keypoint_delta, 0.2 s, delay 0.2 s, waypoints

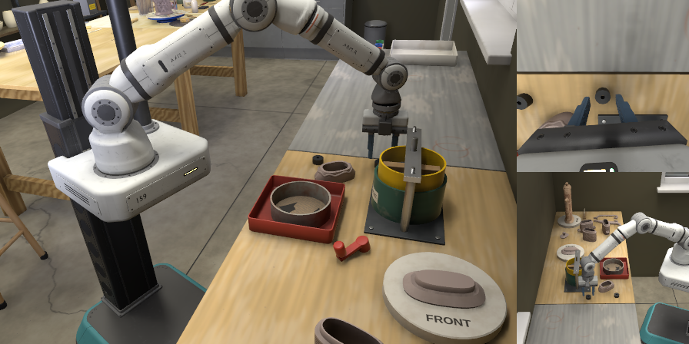R 303 554 997, 0 100 0, 97 0 -23, 47. Base. Camera 594, -3 51 86, 100 6 0

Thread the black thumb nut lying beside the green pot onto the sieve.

R500516500498500487502500513
